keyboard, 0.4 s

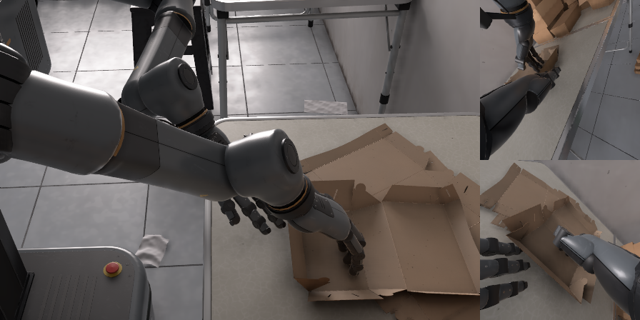R 104 641 521, -13 99 -2, 98 13 15, 0, tips 58 90 68, 29 106 123, 6 106 124, -18 107 121. L -30 657 629, 1 100 -1, -82 1 58, 28, tips 59 -103 74, 33 -143 97, 6 -153 101, -22 -144 97. Camera 668, 0 66 75, 100 0 0

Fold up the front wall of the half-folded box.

L> d16 r9 x1
